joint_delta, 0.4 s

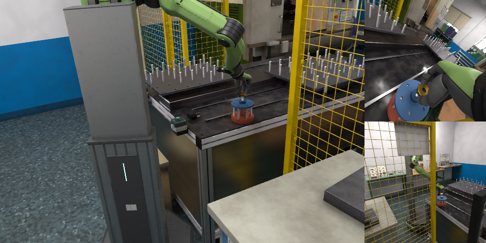R joints -37 57 89 -29 84, 305 -552 152, 8 -6 -99, 78 -62 10, 29, tips 15 22 124, 24 66 125, 7 67 125, -10 42 56. Torso joints 943. Base. Camera -1259 -327 747, 90 6 -43, 3 -100 -7

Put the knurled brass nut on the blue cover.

R509493498491497485t501511498i499494499m500494498r500500500 B500500500
